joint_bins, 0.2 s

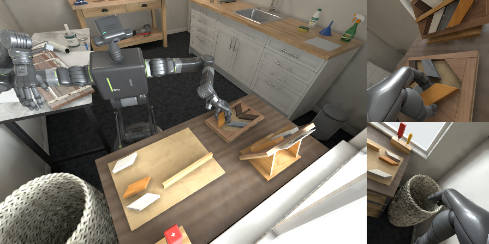R joints 144 75 -71 126 -74 109 -126, 327 -301 315, 0 0 -100, 100 0 0, 96, tips 15 -12 123, 21 106 124, 4 106 125, -13 107 122, -28 104 102. L joints 132 99 -121 123 44 -94 91, 380 546 40, 1 9 -100, -37 -93 -9, 35, tips 14 -21 124, 24 -71 126, 7 -71 126, -10 -43 56, -22 -42 50. Torso joints 158. Base. Camera 1029 107 794, -65 20 -73, 26 96 3

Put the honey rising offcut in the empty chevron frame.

128 128 128 128 128 128 128 255 128 128 128 128 128 128 128 128 128 128 128 128 128 128 128 130 128 133 128 132 123 124 101 128 130 128 128 126 128 128 126 128 128 128 128 128 128 128 128 128 128 128
